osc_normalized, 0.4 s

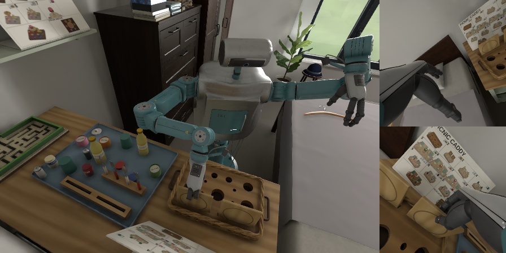R 631 -184 136, 4 0 -100, 95 -30 4, 3, tips 14 36 123, 21 54 125, 4 55 125. L 431 320 394, 0 0 -100, -100 0 0, 96, tips 15 12 123, 21 -106 124, 4 -106 125. Base. Camera 986 -222 778, -75 1 -66, -3 100 4

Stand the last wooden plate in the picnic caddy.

[0.000, 0.000, 0.006, 0.000, 0.000, 0.000, 0.92, -0.035, -0.237, 0.124, 0.007, 0.161, 0.082, -0.006, 0.092, 0.049, 0.000, 0.000, 0.000, 0.000, 0.000, 0.000, -1.00, 0.000, 0.000, 0.000, 0.000, 0.000, 0.000, 0.000, 0.000, 0.000, 0.000, 0.000, 0.000]
